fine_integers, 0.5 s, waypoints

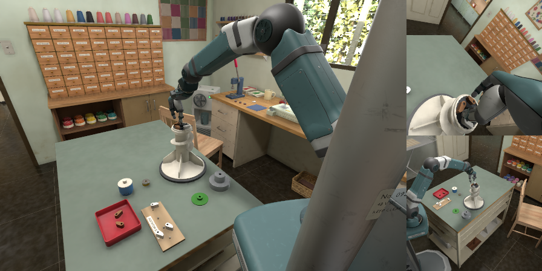R 656 293 287, 1 -5 -100, 88 48 -1, 20, tips 15 22 125, 15 71 126, 6 44 74. Base. Camera -176 328 635, 87 -16 -46, -17 -99 2
65637,29312,28693,15899,26726,-528,2041,1481,2231,12463,1491,7139,12565,643,4406,7378,0,0,0

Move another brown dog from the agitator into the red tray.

65573,29307,25209,15884,26753,-490,2145,1499,2139,12501,1476,7192,12562,638,4406,7300,-5,0,-6
